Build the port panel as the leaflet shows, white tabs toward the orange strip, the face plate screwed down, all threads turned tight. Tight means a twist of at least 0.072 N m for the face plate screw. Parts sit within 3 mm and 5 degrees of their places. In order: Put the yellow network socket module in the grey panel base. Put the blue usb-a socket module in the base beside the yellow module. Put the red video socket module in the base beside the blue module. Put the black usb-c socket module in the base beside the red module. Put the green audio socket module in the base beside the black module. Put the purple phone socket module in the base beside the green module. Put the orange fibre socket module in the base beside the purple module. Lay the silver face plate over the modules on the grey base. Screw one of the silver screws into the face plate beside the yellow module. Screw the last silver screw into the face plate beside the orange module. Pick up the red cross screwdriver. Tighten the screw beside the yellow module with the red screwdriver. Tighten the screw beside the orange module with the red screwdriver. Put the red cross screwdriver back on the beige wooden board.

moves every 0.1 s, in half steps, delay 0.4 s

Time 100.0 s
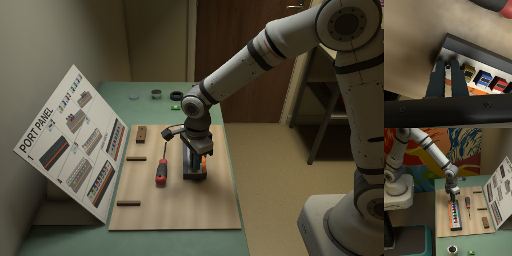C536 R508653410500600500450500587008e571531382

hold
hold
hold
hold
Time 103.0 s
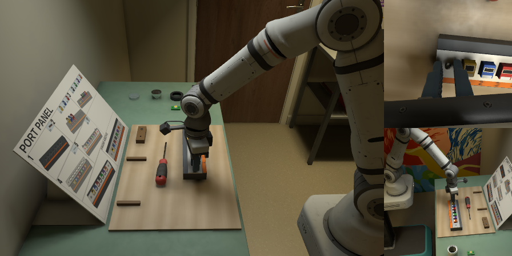C536 R508652410500600500476500597015e571531382

hold
hold
hold
hold
R500500500500520500500
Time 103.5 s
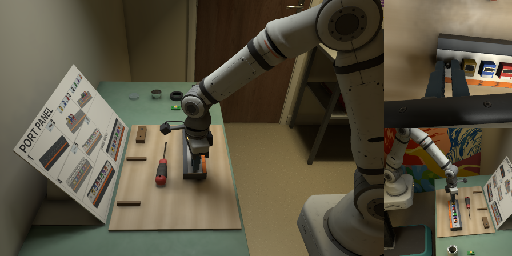C536 R508652410500600500476500597008e571531382

R500500500500560500500
R500500500500594500500
R500500500502606500500
R500500500502606500500
R500500500500606500500
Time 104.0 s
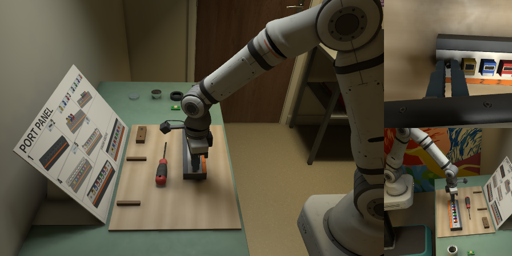C536 R508652410500600500487500599008e571531382

R500500500500606500500
R500500500500606500500
R500500502500606500500
R500500502500608500500
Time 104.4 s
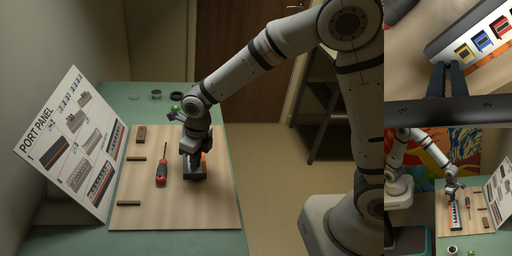C536 R508652410500600500559500581008e571531382

R502500502502608500500
R502500502502606498500
R502500502500606498500
R502500500500606500500
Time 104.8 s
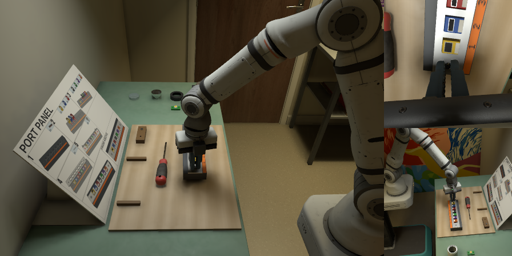C536 R508652410500600499599500516007e571531382

R502500500502608500500
R502500500502608498500
R502500500500606498500
R502500500500606500500
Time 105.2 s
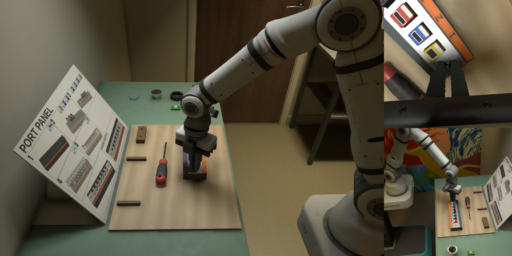C536 R508652410500600499581500442007e571531382

R502500500500588500500
R502500500500546498500
hold
hold
